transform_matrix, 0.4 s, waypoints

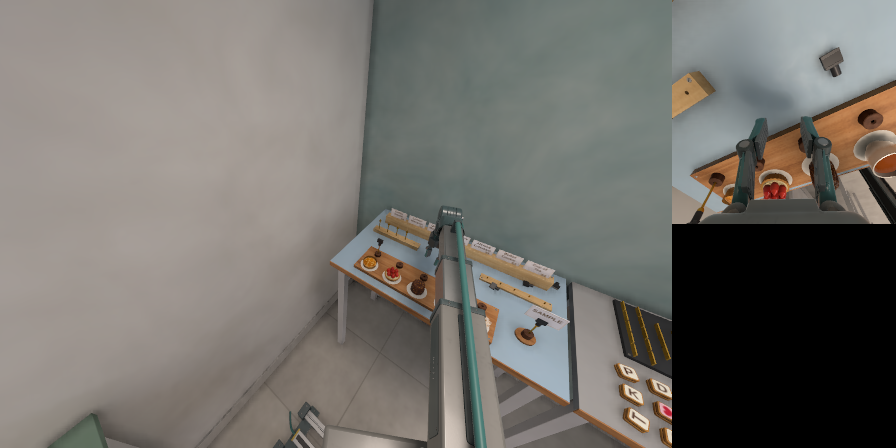R 762 -149 74, 0 1 -100, -84 -54 -1, 42. Base. Camera 40 181 795, 78 10 -62, 13 -99 0
matrix: 0.545 -0.838 0.003 0.762 -0.838 -0.545 0.006 -0.149 -0.004 -0.005 -1.000 0.074; gripper: 0.042
base: 0.000 0.000 0.000

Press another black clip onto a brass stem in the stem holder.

matrix: 0.871 -0.492 0.002 0.743 -0.492 -0.871 0.001 -0.246 0.001 -0.002 -1.000 0.042
